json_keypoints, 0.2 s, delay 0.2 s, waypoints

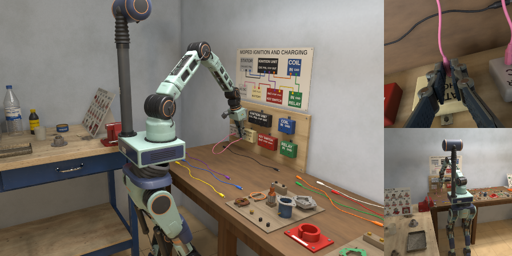R 637 143 104, 32 -1 -95, 0 100 0, 11. Base. Camera -521 -1186 599, 50 83 -25, 86 -52 0
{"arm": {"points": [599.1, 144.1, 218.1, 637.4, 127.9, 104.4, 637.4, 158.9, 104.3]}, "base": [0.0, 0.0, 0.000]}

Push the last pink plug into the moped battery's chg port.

{"arm": {"points": [617.6, 144.0, 224.5, 646.7, 133.2, 108.1, 646.7, 153.2, 108.0]}, "base": [-0.4, 0.3, 0.000]}
